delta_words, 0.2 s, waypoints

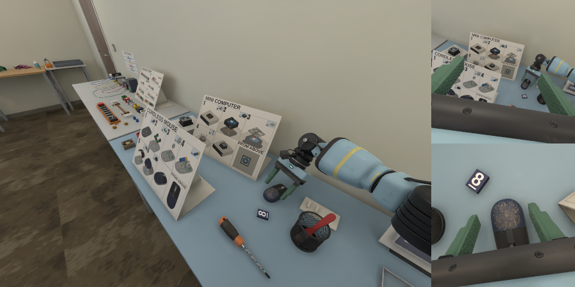R 232 496 372, -52 81 -26, -45 0 89, 72. L -198 -32 155, 49 32 81, 84 6 -54, 110. Base. Camera 551, 0 60 80, 100 0 0

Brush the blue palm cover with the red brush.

R right 13 up 30 near 14 tipaway 1 cw 2 tipright 2 close 34 L right 0
